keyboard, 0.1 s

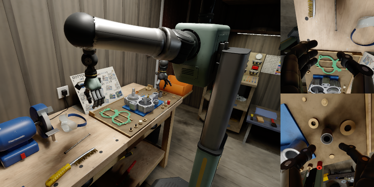R 217 526 1344, 1 100 -1, 79 0 62, 51, tips 0 -35 145, 23 102 129, 0 34 147, -23 102 129. L -236 400 762, 1 100 0, -79 1 61, 42, tips 0 31 144, 23 -30 146, 0 -29 146, -23 -29 146. Base. Camera 632, 2 40 92, 100 -4 0

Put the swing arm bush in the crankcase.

L> a1
